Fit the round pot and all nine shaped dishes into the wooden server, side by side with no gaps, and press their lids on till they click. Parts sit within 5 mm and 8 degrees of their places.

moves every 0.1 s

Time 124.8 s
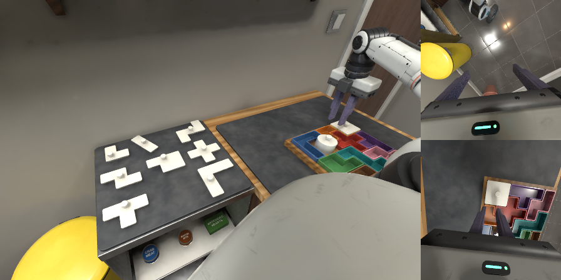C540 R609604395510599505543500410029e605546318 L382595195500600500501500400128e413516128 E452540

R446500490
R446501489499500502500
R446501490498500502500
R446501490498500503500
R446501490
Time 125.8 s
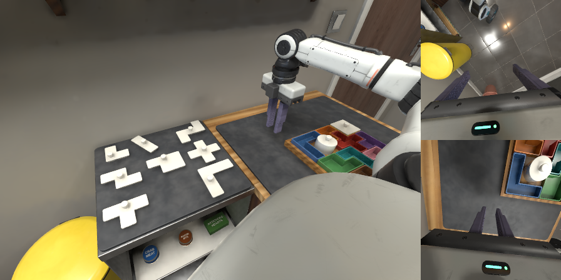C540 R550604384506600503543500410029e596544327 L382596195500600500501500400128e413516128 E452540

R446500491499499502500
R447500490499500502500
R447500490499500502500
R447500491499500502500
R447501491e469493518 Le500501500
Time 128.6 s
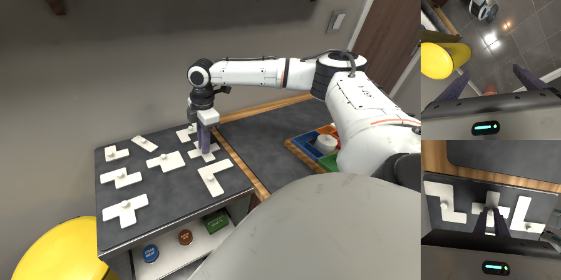C540 R493619374500600500544500410017e562543346 L382595195500600500501500400128e413516128 E452540

hold
hold
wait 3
R500489500
R501476500
R508463500
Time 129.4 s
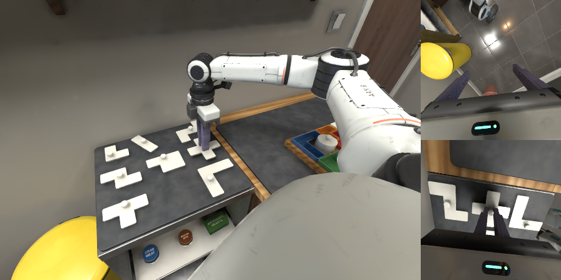C540 R493614374500600500544500410017e563542346 L382595195500600500501500400128e413516128 E452540

R516456501
R528460501
R538469501
R545480502
R550490502
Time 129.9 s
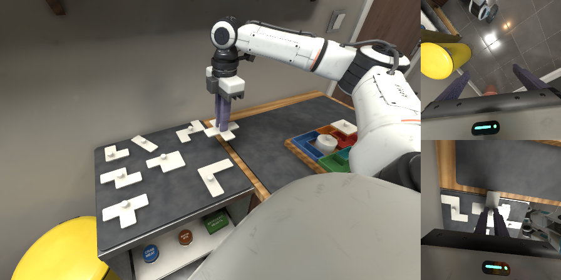C540 R510595375500600500544500410017e577539341 L382595195500600500501500400128e413516128 E452540

R551496502
R552499502
R552500502
R552500502
R552500502
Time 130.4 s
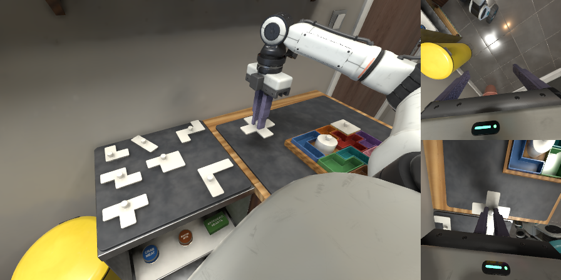C540 R539594376500600500544500410017e595543328 L382595195500600500501500400128e413516128 E452540

R551500502e522509476
R551500502e520512476
R552500502
R552500503
R552500502e515498479
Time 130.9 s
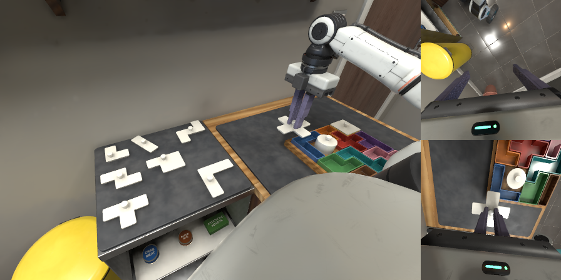C540 R568595377499600500544500410017e606548316 L382596195500600500501500400128e413516128 E452540

R551500502e514489480
R551500502e512487481
R552499502e510491484
R552500503
R551503503
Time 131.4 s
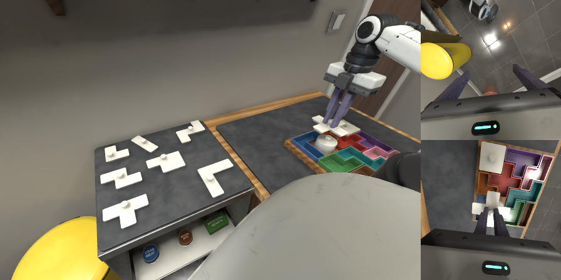C540 R597594378499600500544500410017e612544307 L382596195500600500501500400128e413516128 E452540

R550506502
R545515502
R537523502
R521524501
R506520500
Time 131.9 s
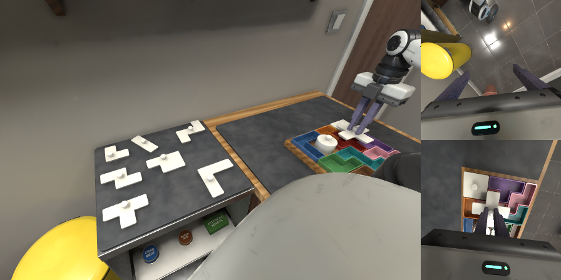C540 R619604379500600500544500410017e613544305 L382595195500600500501500400128e413516128 E452540

R500511500
hold
R499500500
hold
hold
R500504500
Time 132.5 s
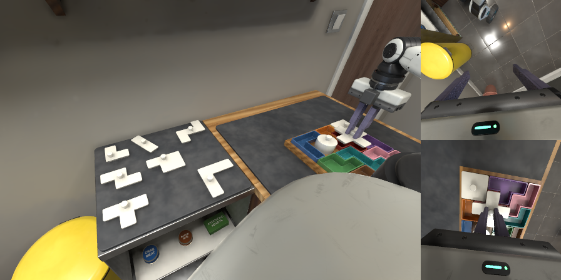C540 R619606379500600500544500410017e613544304 L382596195500600500501500400128e413516128 E452540

R500509500
R500508501
R500506500
R499505500
R500505500
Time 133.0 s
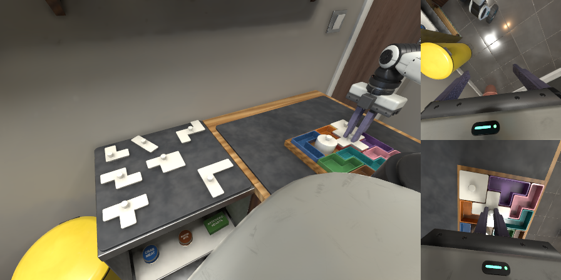C540 R619610379500600500544500410017e613545304 L382596195500600500501500400128e413516128 E452540

R500504500
R500502500500501500500
hold
hold
R500508500
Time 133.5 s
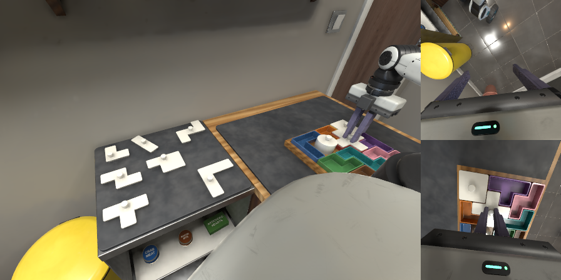C540 R619611379500600500544500410017e613545304 L382596195500600500501500400128e413516128 E452540

R500512500
R500513500
R500512500
R500507500
R500502500
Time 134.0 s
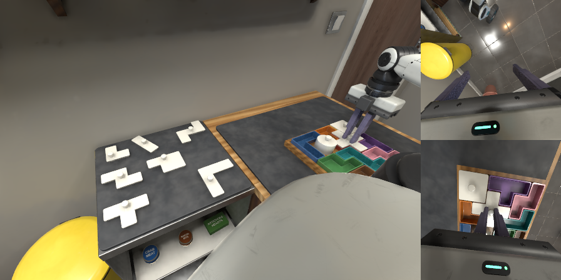C540 R619611380500600501543500410017e613545305 L382596195500600500501500400128e413516128 E452540

R500501500
hold
hold
R500501500500500500510
hold
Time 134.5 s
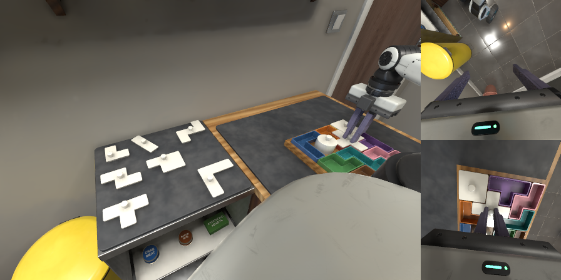C540 R618611379500600501543500410020e613545304 L382595195500600500501500400128e413516128 E452540

hold
hold
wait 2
R501490500500500500503e500501499
R497479499e500500501
R481475498
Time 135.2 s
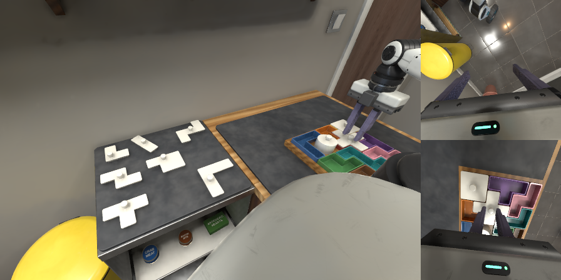C540 R618606379500600500543500410029e613545304 L382595195500600500501500400128e413516128 E452540

R464478497
R454486496
R449493495
R448497495
R448499495
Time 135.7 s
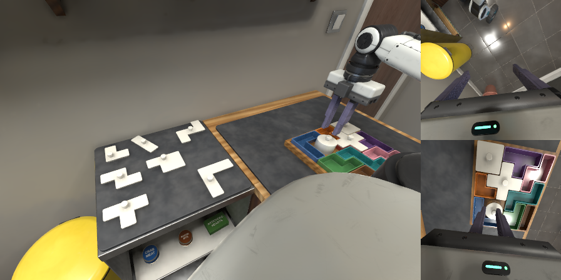C540 R593600377501600501543500410029e613544305 L382596195500600500501500400128e413516128 E452540

R448500495e493502513
R448501495e492502515
R449501495e490501517
R449500495
R448499495
